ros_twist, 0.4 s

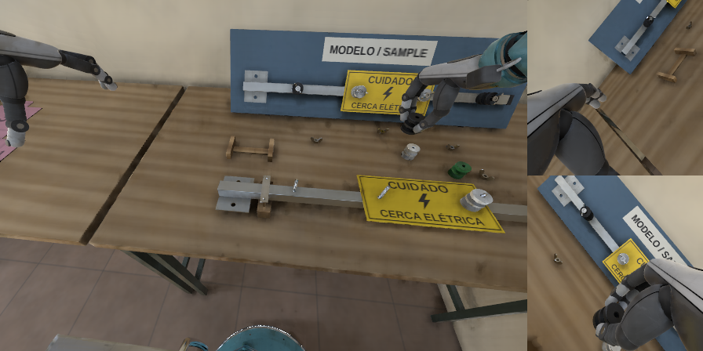R 554 -253 156, 1 0 -100, 97 24 1, 23, tips 15 27 124, 21 64 125, 4 66 125. L 432 341 211, -1 0 -100, -97 26 1, 96, tips 15 33 110, 21 -126 110, 4 -126 112. Base. Head 6 51. Camera 179 8 412, 62 6 -78, 10 -99 0

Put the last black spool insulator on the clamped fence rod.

right_twist: {linear: {x: -0.137, y: 0.247, z: -0.013}, angular: {x: 0.00, y: 0.00, z: 0.59}}
right_gripper: {position: 0.008}
right_thumb: {thumb_x: 0.000, thumb_y: 0.000, thumb_z: 0.000}
right_index: {index_x: 0.000, index_y: 0.000, index_z: 0.000}
right_middle: {middle_x: 0.000, middle_y: 0.000, middle_z: 0.000}
left_twist: {linear: {x: 0.000, y: 0.000, z: 0.000}, angular: {x: 0.00, y: 0.00, z: 0.00}}
left_gripper: {position: 0.096}
left_thumb: {thumb_x: 0.000, thumb_y: 0.000, thumb_z: 0.000}
left_index: {index_x: 0.000, index_y: 0.000, index_z: 0.000}
left_middle: {middle_x: 0.000, middle_y: 0.000, middle_z: 0.000}
cmd_vel: {linear: {x: 0.000, y: 0.000}, angular: {z: 0.000}}
head: {pan: 0.00, tilt: 0.00}
